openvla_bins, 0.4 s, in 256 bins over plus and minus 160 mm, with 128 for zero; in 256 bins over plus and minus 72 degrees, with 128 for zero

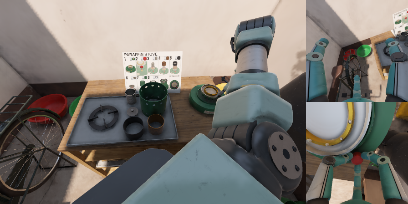R 463 -6 779, 0 66 75, 98 15 -14, 27, tips 0 -21 147, 18 10 147, -19 13 147. L -523 18 146, -23 -46 86, 96 -23 14, 142, tips 0 82 147, 71 -41 147, -71 -41 147. Base. Head -38 49. Camera 1516, 0 -66 -75

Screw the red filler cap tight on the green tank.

128 128 128 128 128 128 71 128 122 128 133 131 128 124 130 128 128 128 128 128 128 128 255 128 128 128 128 128 128 128 128 128 128 128 128 128 128
